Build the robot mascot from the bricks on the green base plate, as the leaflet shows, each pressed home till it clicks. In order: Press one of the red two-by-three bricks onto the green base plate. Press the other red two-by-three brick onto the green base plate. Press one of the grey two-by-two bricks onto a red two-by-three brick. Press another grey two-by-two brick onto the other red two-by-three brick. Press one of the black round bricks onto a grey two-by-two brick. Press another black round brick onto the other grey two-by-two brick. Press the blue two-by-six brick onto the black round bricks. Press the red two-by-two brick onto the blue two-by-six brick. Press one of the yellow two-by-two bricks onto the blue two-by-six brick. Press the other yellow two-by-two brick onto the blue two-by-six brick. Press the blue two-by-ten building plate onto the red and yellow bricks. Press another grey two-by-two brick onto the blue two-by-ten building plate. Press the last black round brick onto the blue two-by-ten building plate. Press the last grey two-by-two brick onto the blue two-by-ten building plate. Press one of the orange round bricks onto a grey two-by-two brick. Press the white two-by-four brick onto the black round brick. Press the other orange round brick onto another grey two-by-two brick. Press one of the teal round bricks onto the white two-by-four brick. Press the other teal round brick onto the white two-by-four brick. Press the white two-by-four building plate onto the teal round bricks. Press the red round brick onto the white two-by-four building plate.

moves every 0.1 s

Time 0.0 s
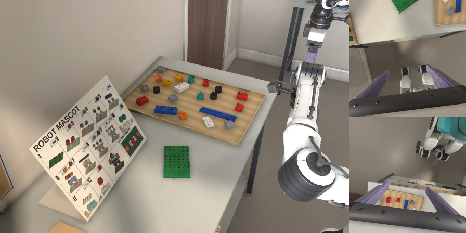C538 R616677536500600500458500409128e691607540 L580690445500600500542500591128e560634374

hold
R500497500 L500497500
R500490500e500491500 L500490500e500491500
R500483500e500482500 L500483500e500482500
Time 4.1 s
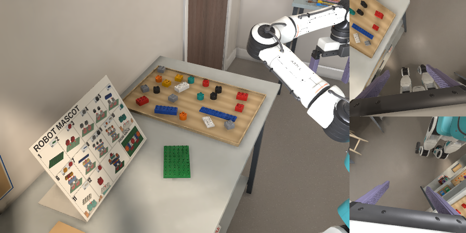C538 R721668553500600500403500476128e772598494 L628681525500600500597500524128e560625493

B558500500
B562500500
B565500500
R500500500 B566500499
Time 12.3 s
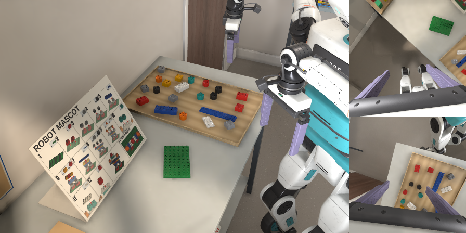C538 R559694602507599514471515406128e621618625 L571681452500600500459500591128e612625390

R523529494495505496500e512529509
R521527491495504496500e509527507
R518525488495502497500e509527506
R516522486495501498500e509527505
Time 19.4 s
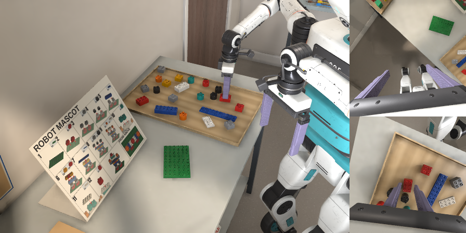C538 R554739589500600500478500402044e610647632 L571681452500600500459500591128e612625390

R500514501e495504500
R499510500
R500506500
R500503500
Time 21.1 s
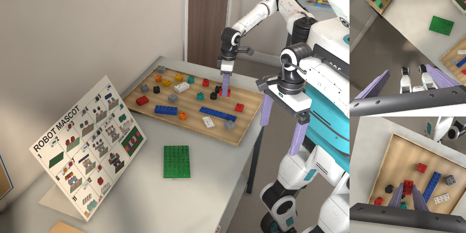C538 R551734583500600500480500402031e606648631 L571681452500600500459500591128e612625390

R476490455500497500500
R475494454500498500500
R476496454500497500500
R476497453499497500500
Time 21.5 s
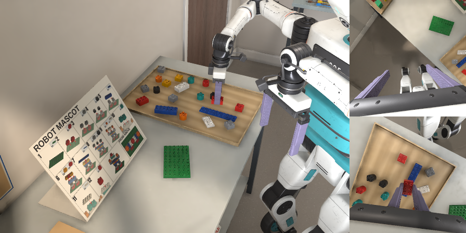C538 R540731563500600501484501401031e580649625 L571681452500600500459500591128e612625390

R476498453499498500500
R476498454499498500500e453499469
R476498454499497501500e457498465
R475499454500497501500e461499463
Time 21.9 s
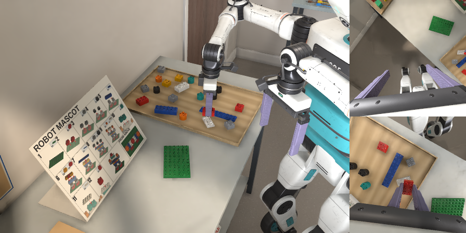C538 R529730542500600500488500401031e559649610 L571681452500600500459500591128e612625390

R476500454500497501500e464499460
R476500454
R476501454499498501500
R476502454499497500500
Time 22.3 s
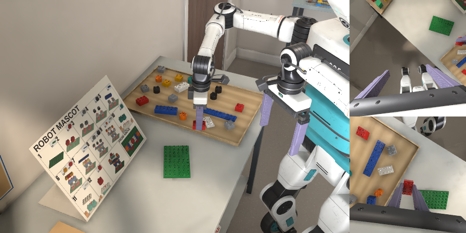C538 R519730522500600500492500400031e544650591 L571681452500600500459500591128e612625390

R475502454499497500500
R475502454499497501500
R476504455499497501500
R477506457500497501500
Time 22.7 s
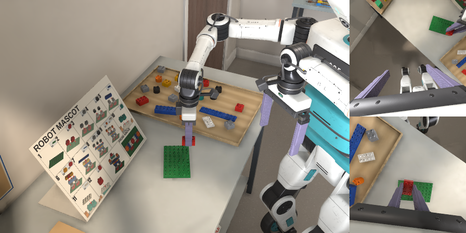C538 R508731501501600500496500400031e536652570 L571681452500600500459500591128e612625390

R479509462500497501500
R482512468499497502500
R488516480
R494518491500499501500
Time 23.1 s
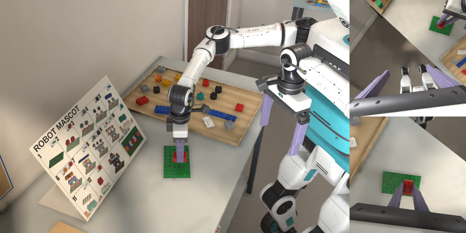C538 R501736487500600500500500400031e535655553 L571681452500600500459500591128e612625390

R497515498
R499510501
R499505501
hold
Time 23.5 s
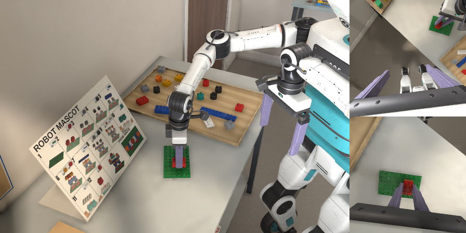C538 R500741487500600500500500400031e535658551 L571681452500600500459500591128e612625390

R500500500
hold
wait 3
R501503500
R501506500
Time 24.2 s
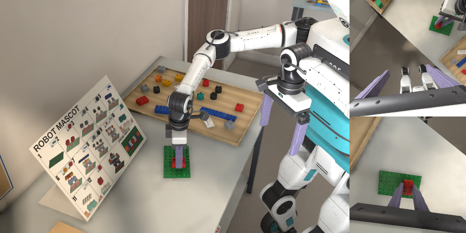C538 R500742487500600500500500400031e535658551 L571681452500600500459500591128e612625390

hold
hold
hold
R500502500
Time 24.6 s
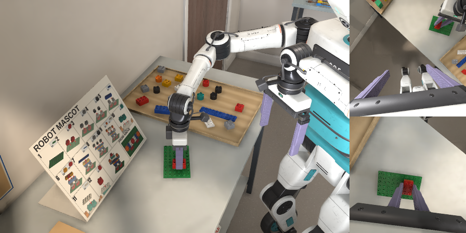C538 R500743487500600500500500400031e535658551 L571681452500600500459500591128e612625390

R500504500
R500505500
R500505500
R500507500
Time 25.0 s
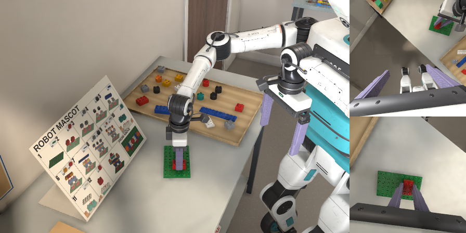C538 R500744487500600500500500400031e536659551 L572681452500600500459500591128e612625390

R500509500
R500512500
R500514500
R500512500
R500513500
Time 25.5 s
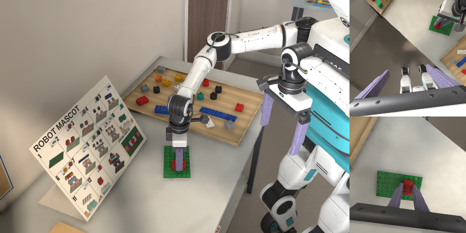C538 R500745487500600500500500400031e536660550 L572681453500600500459500591128e612625390

hold
hold
R500507500
R500502500
R500500500
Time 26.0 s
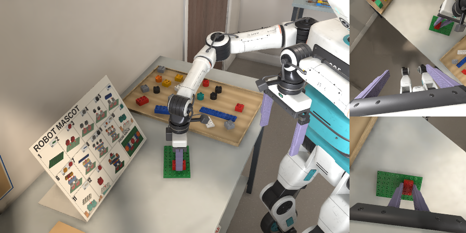C538 R500745487500600500500500400031e536660551 L571682452500600500459500591128e612625390

hold
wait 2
R500500500500500500530
hold
hold
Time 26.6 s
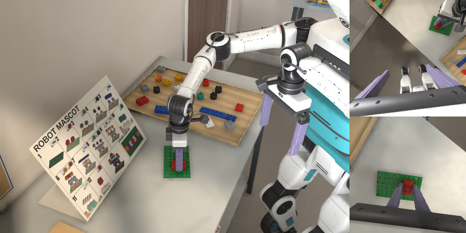C538 R500745487500600500500500400045e536659551 L571681452500600500459500591128e612625390

hold
hold
hold
hold
R500495500
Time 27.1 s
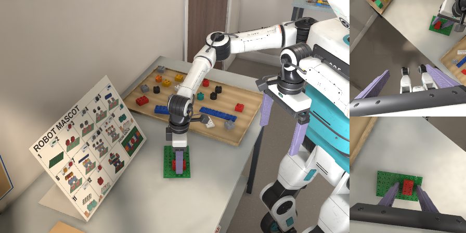C538 R500744487500600500500500400061e536659551 L571681452500600500459500591128e612625390

R500488500
R498478503500503501500
R496472510500506501500
R490473525500510501500e500482525
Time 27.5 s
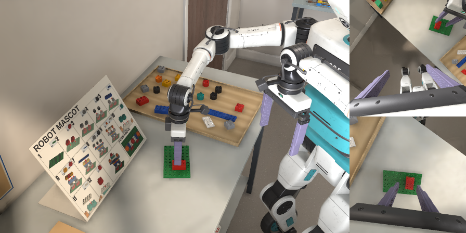C538 R499734490498600500494500400061e535655554 L571681452500600500459500591128e612625390

R485480540500513502500
R482487547500513502500
R481491549501512502500
R480494549501512502500
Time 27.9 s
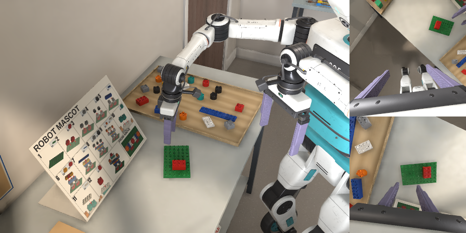C538 R491728511495600501474499403061e536650569 L571681452500600500459500591128e612625390

R480495549501511502500
R480496549501511502500
R480497549501511502500
R480498550501511502500
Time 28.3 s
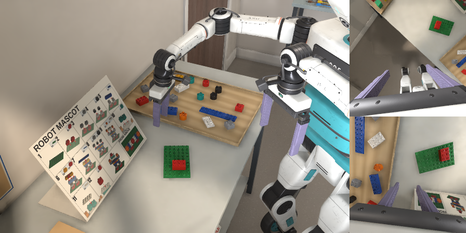C538 R482727532492600503458499409061e540650582 L571681452500600500459500591128e612625390

R481499550502511502500
R481500550502511502500
R480500549501511502500
R480501549501512502500e504498509
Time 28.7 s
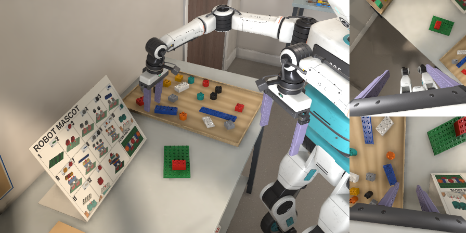C538 R473727555490599506443499418061e543650589 L571681452500600500459500591128e612625390

R480502549502512502500
R480503549502512502500
R481505548502512502500
R483508542502511502500
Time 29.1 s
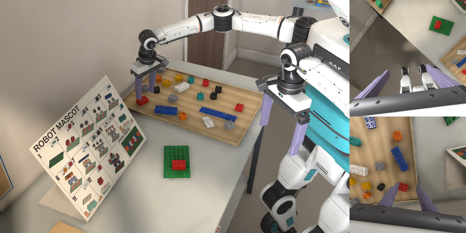C538 R465728576489599510429499430061e544651590 L571681452500600500459500591128e612625390

R486511535502511502500
R490515523502509502500
R495517511502506501500
R498514504
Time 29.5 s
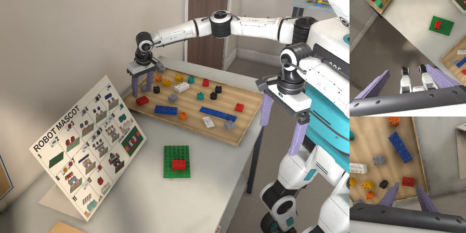C538 R461735585490599513421500439061e542654585 L571681452500600500459500591128e612625390

R499510501
hold
hold
R500500500
R500500500500501500500
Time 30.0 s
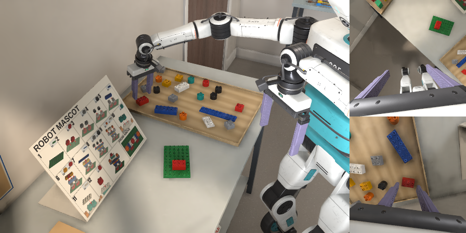C538 R461737585489598514421500438061e541656584 L571681452500600500459500591128e612625390

hold
hold
R500506500
R500512500
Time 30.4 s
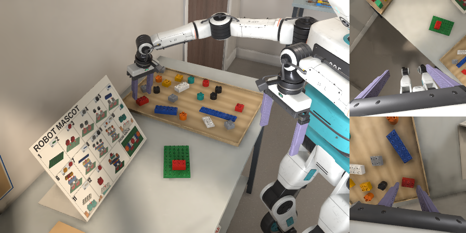C538 R461737585489598514421500439061e541656584 L571681452500600500459500591128e612625390

R500514499
R500514499
R500511500
R500506500
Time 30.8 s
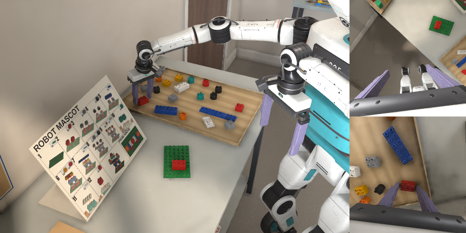C538 R461743585490598514421500439061e541659582 L571681452500600500459500591128e612625390

R500503500
hold
hold
hold
R500499500500500500460
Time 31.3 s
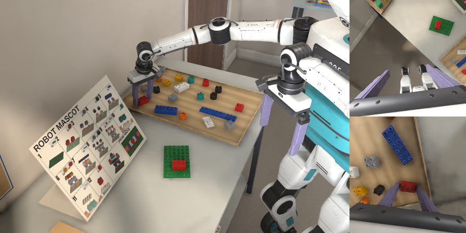C538 R461744585489598514421500439061e541660582 L571681452500600500459500591128e612625390

R500499500500500500460
R500500500500500500460
hold
R500500500500500500460
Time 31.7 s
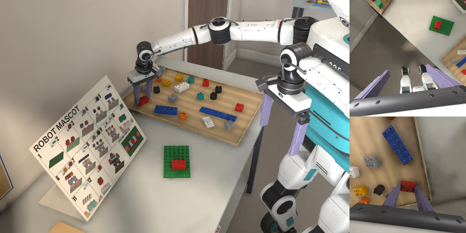C538 R461744585489598514421500439047e541659582 L571681452500600500459500591128e612625390

R500500500500500500490
R500497500500500500490
R500492500500500500490
R500484499500501500500
R502474496500503500500
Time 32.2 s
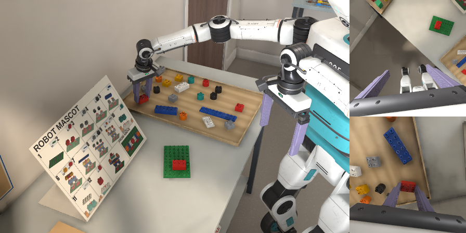C538 R461742585489598514421500439047e541657583 L571681452500600500459500591128e612625390

R507470486500506500500
R515475470500509500500
R520482459500510500500
R522488454500510499500
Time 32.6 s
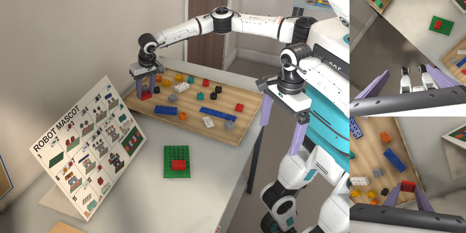C538 R467730573490598515414499450047e543651588 L571681452500600500459500591128e612625390

R523493453500510499500e497492495
R523495452500509499500
R523496452499509499500
R523497453499509499500
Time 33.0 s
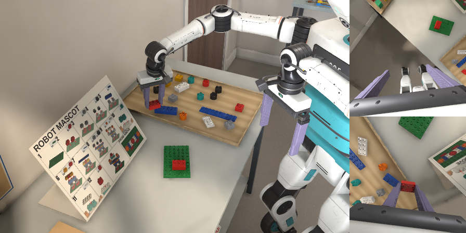C538 R475727555492598517408500461047e541649585 L571681452500600500459500591128e612625390

R522498453499509500500
R522499453500509500500
R523500453500509499500
R523501452500509499500
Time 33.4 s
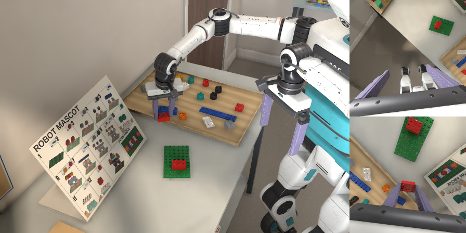C538 R487726531495598517403500476047e538649576 L571681452500600500459500591128e612625390

R522502453499509500500e492499472
R522504454499510500500
R520507457499510500500
R517511463500509500500
